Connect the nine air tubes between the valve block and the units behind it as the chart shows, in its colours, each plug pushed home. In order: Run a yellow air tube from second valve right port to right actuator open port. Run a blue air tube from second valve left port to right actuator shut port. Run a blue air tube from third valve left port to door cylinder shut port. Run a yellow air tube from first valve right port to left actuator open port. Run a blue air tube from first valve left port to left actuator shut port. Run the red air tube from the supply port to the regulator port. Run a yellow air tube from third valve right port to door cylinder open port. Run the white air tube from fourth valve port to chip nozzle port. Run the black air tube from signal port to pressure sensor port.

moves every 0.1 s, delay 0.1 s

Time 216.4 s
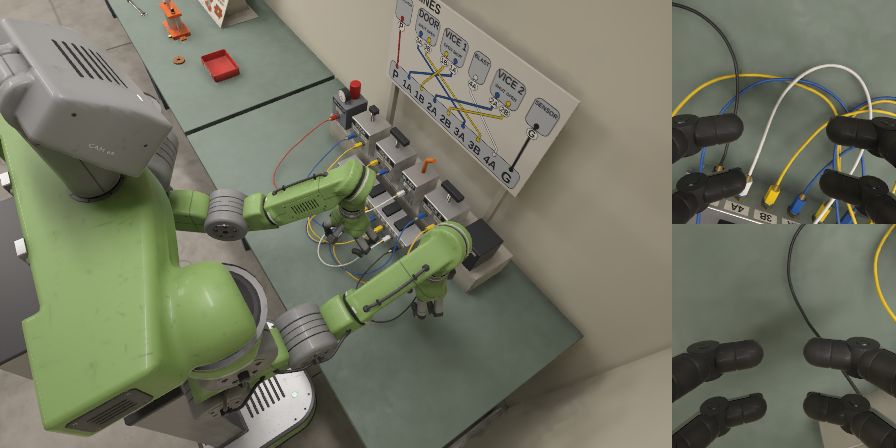C557 R547720340500600500484500599022t518481631i518519631m482519631r482481631e482684307 L507727381500600500420500560045t518530630i518470631m482470630r482530631e435692379

hold
hold
hold
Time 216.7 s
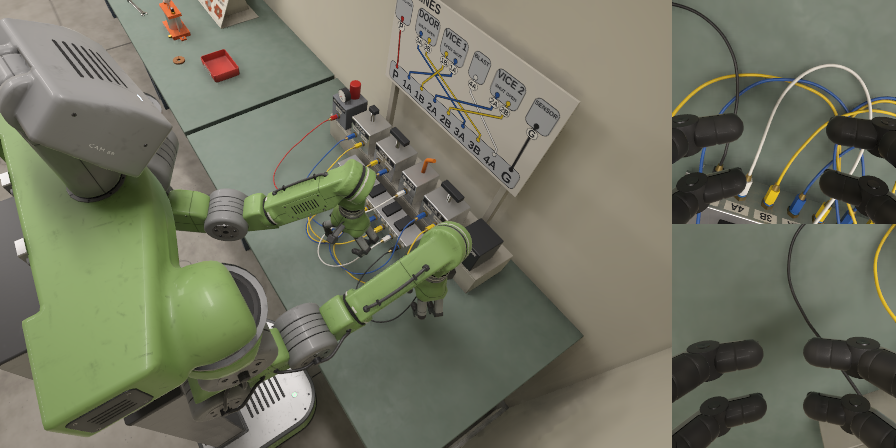C557 R547720340500600500484500599022t518481631i518519631m482519631r482481631e482684307 L507727381500600500420500560045t518530630i518470631m482470630r482530631e435692379

done
